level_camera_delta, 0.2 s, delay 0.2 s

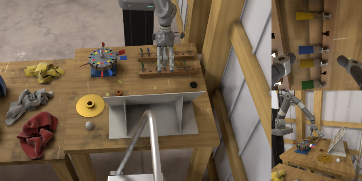R 122 1141 1146, 0 97 -22, 0 -22 -97, 83, tips 0 -55 176, 30 125 157, 0 52 178, -30 123 159. Base. Camera 1217, -2 77 63, 100 3 0

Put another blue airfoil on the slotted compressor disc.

R504515499499497500501t500500500i500500500m500500500r500502498 B500500500
